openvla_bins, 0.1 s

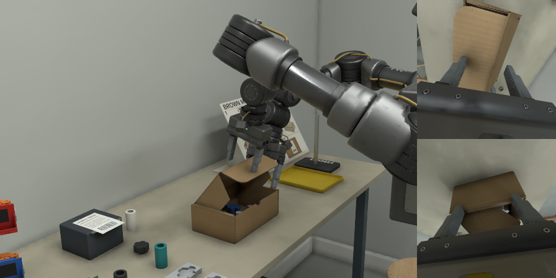R 155 128 1466, -23 97 -7, 78 14 -61, 90. L 92 62 1314, -17 89 41, -77 -38 51, 70. Base. Camera 607, -3 -96 -27

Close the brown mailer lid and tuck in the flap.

128 128 128 128 128 128 208 132 135 127 128 128 128 163 128 128 128
